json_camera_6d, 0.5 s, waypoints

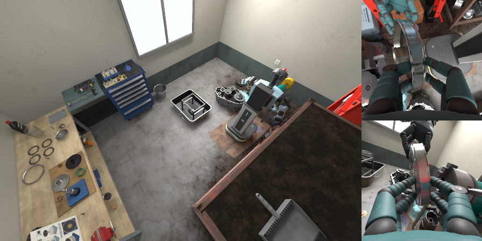R 1407 -249 2123, -43 -76 49, 83 -55 -12, 24, tips 18 -20 130, 19 21 131, -19 22 131, -19 -19 130. L 1304 -343 2135, 19 89 42, -93 30 -22, 0, tips 19 11 127, 19 -5 125, -19 -6 125, -19 9 127. Base. Camera 2365, -5 -54 -84
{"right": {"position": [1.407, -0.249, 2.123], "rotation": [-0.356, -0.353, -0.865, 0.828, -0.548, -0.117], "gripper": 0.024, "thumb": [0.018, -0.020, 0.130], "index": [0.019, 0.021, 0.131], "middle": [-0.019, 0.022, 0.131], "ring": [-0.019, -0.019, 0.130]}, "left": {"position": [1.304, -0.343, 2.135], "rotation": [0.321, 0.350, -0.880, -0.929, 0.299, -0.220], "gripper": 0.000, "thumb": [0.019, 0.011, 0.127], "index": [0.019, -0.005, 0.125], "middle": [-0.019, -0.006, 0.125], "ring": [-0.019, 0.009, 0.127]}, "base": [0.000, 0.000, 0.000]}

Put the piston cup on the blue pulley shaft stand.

{"right": {"position": [1.404, -0.278, 2.080], "rotation": [-0.348, -0.352, -0.869, 0.833, -0.542, -0.114], "gripper": 0.011, "thumb": [0.019, 0.001, 0.121], "index": [0.019, -0.014, 0.112], "middle": [-0.019, -0.014, 0.112], "ring": [-0.019, 0.013, 0.114]}, "left": {"position": [1.303, -0.371, 2.092], "rotation": [0.323, 0.346, -0.881, -0.925, 0.311, -0.217], "gripper": 0.000, "thumb": [0.019, -0.001, 0.122], "index": [0.020, 0.008, 0.118], "middle": [-0.018, 0.009, 0.117], "ring": [-0.018, -0.013, 0.114]}, "base": [0.000, 0.000, 0.000]}
